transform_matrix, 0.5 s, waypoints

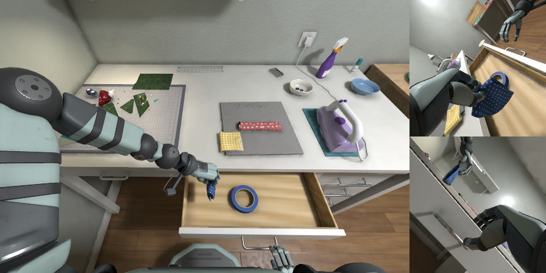R 160 -222 78, 74 7 -67, 67 7 74, 39, tips 12 14 105, 17 65 106, 3 65 105, -10 65 102. L 364 -19 191, 2 -16 -99, 1 99 -16, 0, tips 14 -36 103, 18 -48 105, 4 -46 105, -11 -42 102. Base. Head 0 52. Camera 126 0 755, 62 0 -79, 0 -100 0
right matrix: -0.100 0.667 0.739 0.160 0.995 0.074 0.067 -0.222 -0.010 0.742 -0.671 0.078; gripper: 0.039; thumb: 0.012 0.014 0.105; index: 0.017 0.065 0.106; middle: 0.003 0.065 0.105; ring: -0.010 0.065 0.102
left matrix: -1.000 0.011 0.022 0.364 0.007 0.987 -0.160 -0.019 -0.024 -0.160 -0.987 0.191; gripper: 0.000; thumb: 0.014 -0.036 0.103; index: 0.018 -0.048 0.105; middle: 0.004 -0.046 0.105; ring: -0.011 -0.042 0.102
base: 0.000 0.000 0.000
head: 0.001 0.907

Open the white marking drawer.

right matrix: -0.101 0.661 0.744 0.190 0.995 0.073 0.070 -0.292 -0.008 0.747 -0.665 0.124; gripper: 0.042; thumb: 0.012 0.013 0.105; index: 0.017 0.066 0.106; middle: 0.003 0.066 0.105; ring: -0.010 0.066 0.102
left matrix: -1.000 0.012 0.028 0.368 0.007 0.983 -0.182 -0.035 -0.030 -0.182 -0.983 0.182; thumb: 0.014 -0.044 0.100; index: 0.017 -0.042 0.103; middle: 0.004 -0.044 0.104
